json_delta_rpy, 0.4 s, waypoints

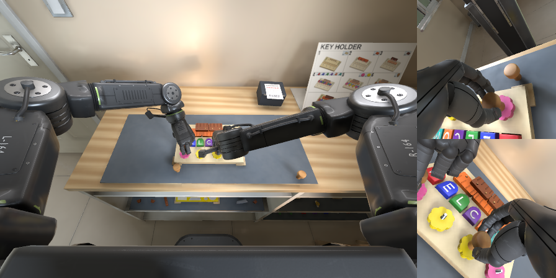R 445 -33 69, 0 0 -100, 99 14 0, 21, tips 13 22 104, 20 55 105, 5 55 105, -8 36 47, -18 35 43. L 445 95 69, -1 0 -100, 87 49 0, 21, tips 14 -22 104, 20 -55 105, 5 -55 105, -8 -35 47, -18 -35 43. Base. Head 0 54. Camera 129 0 568, 59 0 -81, 0 -100 0

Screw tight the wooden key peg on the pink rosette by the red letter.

{"right": {"position": {"x": -1.0, "y": -0.1, "z": 0.3}, "rotation": {"roll": -0.2, "pitch": 0.1, "yaw": 5.8}, "grip": 0.24, "thumb": {"thumb_x": -0.1, "thumb_y": -0.1, "thumb_z": -0.1}, "index": {"index_x": -0.1, "index_y": 0.4, "index_z": -0.1}, "middle": {"middle_x": 0.0, "middle_y": 0.4, "middle_z": 0.1}, "ring": {"ring_x": -0.1, "ring_y": -0.6, "ring_z": 0.0}, "little": {"little_x": 0.6, "little_y": -0.7, "little_z": -0.2}}, "left": {"position": {"x": -0.5, "y": 0.3, "z": 0.5}, "rotation": {"roll": -0.1, "pitch": -0.5, "yaw": 6.2}, "grip": 0.24, "thumb": {"thumb_x": -0.1, "thumb_y": 0.0, "thumb_z": 0.0}, "index": {"index_x": -0.1, "index_y": -0.4, "index_z": 0.1}, "middle": {"middle_x": 0.0, "middle_y": -0.2, "middle_z": 0.0}, "ring": {"ring_x": 0.1, "ring_y": 0.6, "ring_z": 0.0}, "little": {"little_x": 0.4, "little_y": 0.0, "little_z": -0.1}}, "base": {"forward": 0.0, "left": 0.1, "turn_left": 0.0}}
